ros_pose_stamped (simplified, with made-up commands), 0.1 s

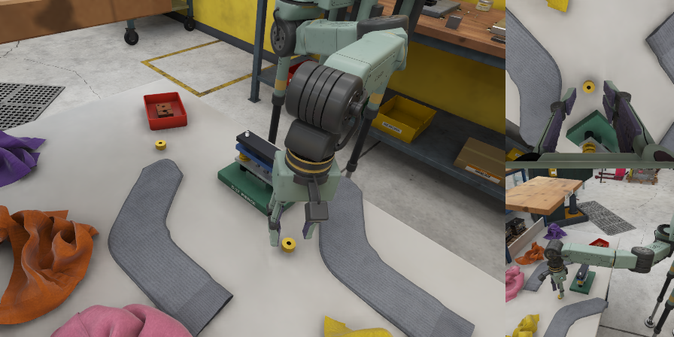R 671 454 57, 0 0 -100, 82 -58 0, 46. Base. Camera 959 652 480, -52 -55 -66, -77 64 7
pose: {position: {x: 0.6706, y: 0.4542, z: 0.0567}, orientation: {x: 0.889, y: 0.459, z: -0.002, w: 0.002}}
gripper: {position: 0.0459}
base: {forward: 0.0000, left: 0.0000, turn_left: 0.000}

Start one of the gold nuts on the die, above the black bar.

pose: {position: {x: 0.6703, y: 0.4543, z: 0.0535}, orientation: {x: 0.885, y: 0.466, z: 0.000, w: 0.001}}
